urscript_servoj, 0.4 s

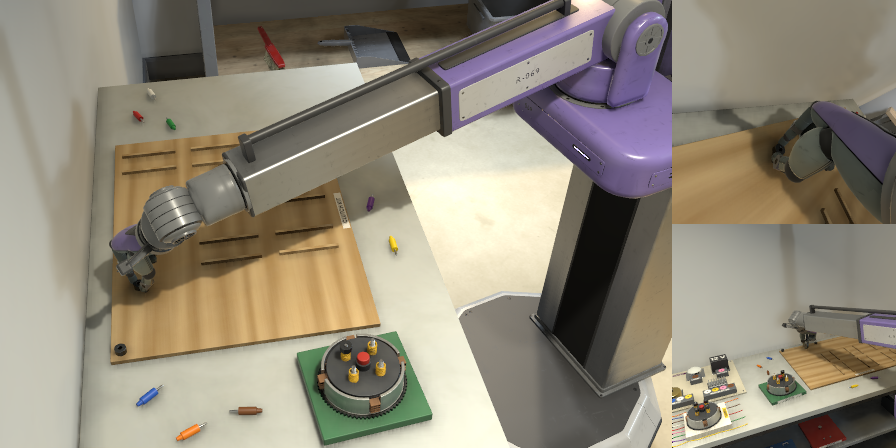R joints -2 81 305 -37 -71 79, 882 -65 884, 0 0 -100, 39 -92 0, 0, tips 15 35 121, 16 62 122, 7 33 77, -8 29 69, -16 31 59. Torso joints 705. Base. Camera 997 916 1847, -32 -67 -67, -90 43 0
servoj([-0.0394, 1.4178, 0.305, -0.6381, -1.2374, 1.3728])
rq_move(255)
set_thumb([0.015, 0.035, 0.121])
set_index([0.016, 0.062, 0.122])
set_middle([0.007, 0.033, 0.077])
set_ring([-0.008, 0.029, 0.069])
set_little([-0.016, 0.031, 0.059])
set_torso([0.705])
set_base([0.000, 0.000, 0.0000])

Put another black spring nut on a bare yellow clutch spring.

servoj([-0.0386, 1.4429, 0.298, -0.6314, -1.2433, 1.3555])
set_thumb([0.016, 0.043, 0.119])
set_index([0.017, 0.054, 0.120])
set_middle([0.007, 0.032, 0.071])
set_ring([-0.008, 0.028, 0.065])
set_little([-0.016, 0.031, 0.057])
set_base([0.000, 0.000, 0.0004])
